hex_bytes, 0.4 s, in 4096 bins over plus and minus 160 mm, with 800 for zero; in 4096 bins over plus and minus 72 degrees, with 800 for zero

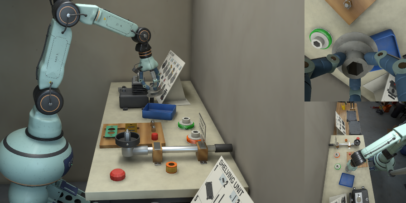R 0 481 1632, 21 98 5, -34 3 94, 30, tips 0 -23 146, 20 12 146, -21 12 146. Base. Camera 673, 0 32 95, 100 1 0

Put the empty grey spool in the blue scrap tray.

5EAB85A307E7920806E41800800800800800800800800800800800800
